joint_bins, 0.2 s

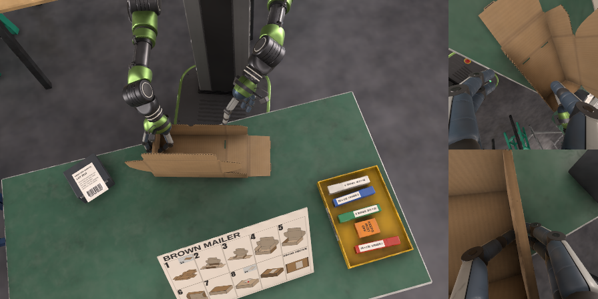R joints -4 -12 105 29 -67 79, 488 -170 826, 47 -19 -86, -4 -98 20, 3, tips 0 -19 142, 12 1 145, -12 1 146. L joints -7 -33 131 40 -44 135, 380 108 931, 35 -24 -91, 72 -55 42, 92, tips 0 55 146, 12 -54 147, -12 -54 147. Torso joints 684. Base. Camera 1007 178 2210, -36 -7 -93, -9 100 -4

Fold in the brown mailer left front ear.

128 128 128 128 128 128 0 128 128 128 128 128 128 128 128 128 128 129 109 140 143 111 155 128 120 128 128 135 128 128 136 127 128 128 128 128
